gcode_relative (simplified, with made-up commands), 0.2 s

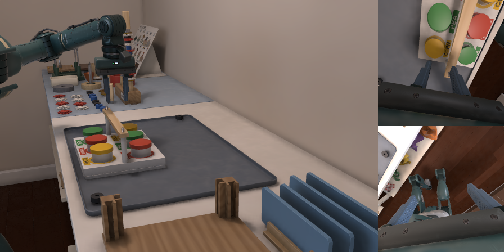R 269 -175 296, -1 0 -100, 0 -100 0, 110. L 299 453 155, -1 2 -100, -84 -55 0, 41. Base. Camera 860 -734 448, -26 92 -29, 96 27 -2

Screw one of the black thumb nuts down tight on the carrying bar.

T2 G91 G1 X15.6 Y49.6 Z-8.8 A3.1 B1.5 C-2.7 S41.0
